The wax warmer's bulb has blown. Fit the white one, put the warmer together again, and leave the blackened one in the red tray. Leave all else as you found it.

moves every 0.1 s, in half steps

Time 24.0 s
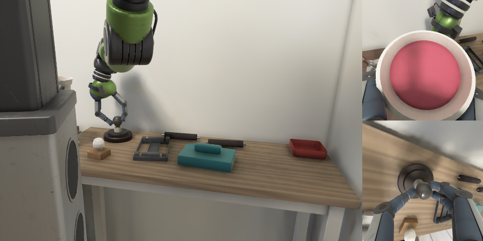C517 R444573496534594506592466517029t500477646i512523647m488524647e472504416 L405548472536569563587499451081t500550645i512454647m488450646e379515359

Ri500496500
Rt500505499i500498499m500495499
Rt500511497i500494498m500491498
Rt500514495i500492497m500489497
R500500496i500491497
R500502496t500513495i500490497m500489497
R501504494500488500500m500488497
R503504494500466500500
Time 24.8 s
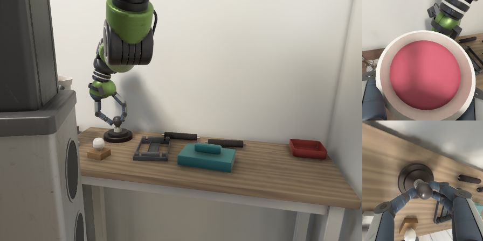C517 R444573496534594506592466518026t500480645i512522646m488523647e472504415 L405548472536569563587499451081t500550645i512454647m488450646e379515359

R503502490500432500500t500514495i500489496m500487496
R505502489500400500500
R507502489500376500500
R511502489500366502500i500489497
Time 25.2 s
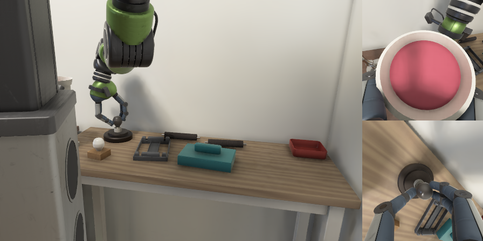C517 R444573496527594522572465560026t500480645i512522646m488523647e473505413 L405548472536569563587499451081t500550645i512454647m488450646e379515359

R513502491498362500500
R513502493498362500500
R513502495498362498500
R514502500498362500500
